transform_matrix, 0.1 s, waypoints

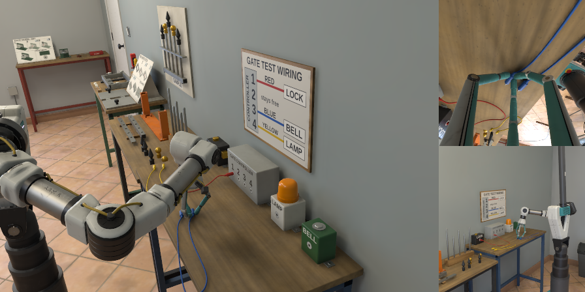R 555 -102 12, 3 28 -96, -99 11 0, 7, tips 0 -11 199, 7 7 197, -4 8 197. Base. Camera 390 -1188 720, 23 89 -39, 96 -27 -7
matrix: -0.110 -0.993 0.033 0.555 -0.954 0.115 0.275 -0.102 -0.277 -0.001 -0.961 0.012; gripper: 0.007; thumb: 0.000 -0.011 0.199; index: 0.007 0.007 0.197; middle: -0.004 0.008 0.197
base: 0.000 0.000 0.000

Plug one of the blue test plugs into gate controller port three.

matrix: -0.111 -0.993 0.029 0.554 -0.955 0.115 0.275 -0.101 -0.276 0.003 -0.961 0.009; gripper: 0.008; thumb: 0.000 0.008 0.192; index: -0.009 -0.005 0.190; middle: 0.011 -0.007 0.189
base: 0.000 0.001 0.000
